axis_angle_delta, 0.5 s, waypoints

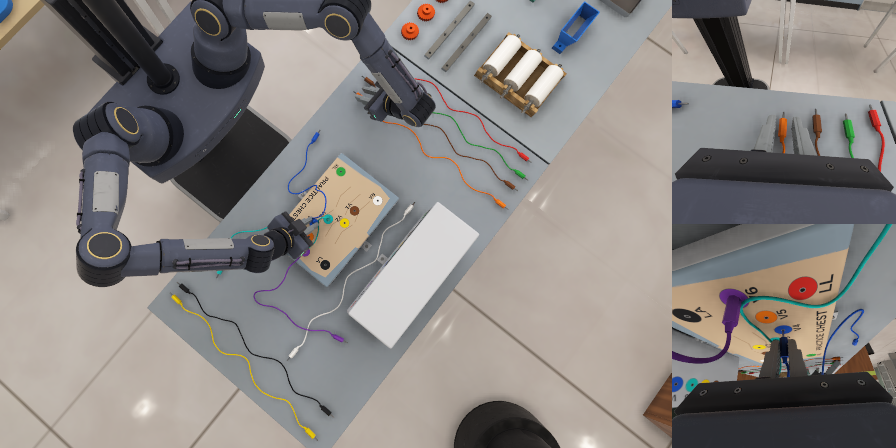R 544 -58 935, 13 65 -75, -98 19 0, 11. L 415 336 892, -77 1 -64, 1 100 0, 22. Base. Camera 717 -156 2131, -10 12 -99, 78 62 -1

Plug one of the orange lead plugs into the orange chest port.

right position: -0.1 0.0 -2.0; gripper: 0.0
left position: 0.0 -0.1 -1.6; rotation: 0.67 -0.73 -0.09 0.5; gripper: 0.0
base: 0.0 0.0 0.0
